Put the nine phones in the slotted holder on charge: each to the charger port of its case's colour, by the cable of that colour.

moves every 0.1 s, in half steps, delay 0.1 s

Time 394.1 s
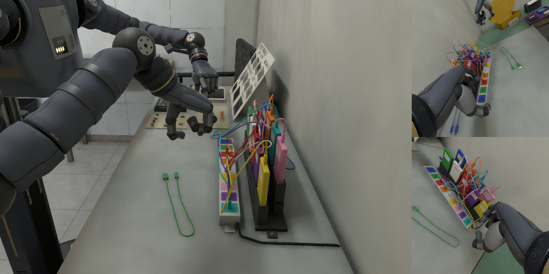C526 R491576397501600499590500543015t517526607i517568608m506544574r490540566l479540559e418553325 L496587504499597476463522590044t515494620i515413621m507457574r490460566l479461560e425539583

R472550429502484500500
R481536447500490500500
R488524465500494502500
R493514482
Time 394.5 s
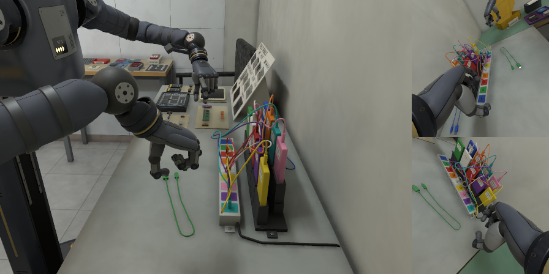C526 R486586383500600500585500553015t517526607i517568608m506544574r490540566l479540559e404542318 L496587504499597476463522590044t515494620i515413621m507457574r490460566l479461560e425539583

R498506494500500500500
R500500500
hold
B500500501
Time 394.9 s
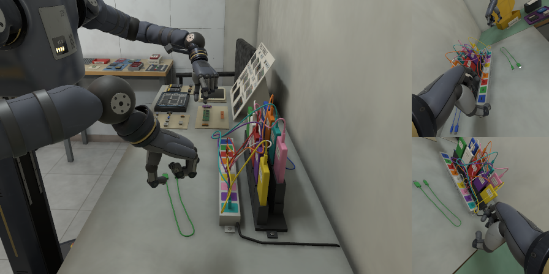C526 R485587381500600500585500553015t517526607i517568608m506544574r490540566l479540559e403541317 L496587504499597476463522590044t515494620i515413621m507457574r490460566l479461560e425539583

B502500511
B505500528
R502500502 B507500544
L500502504 B508500549
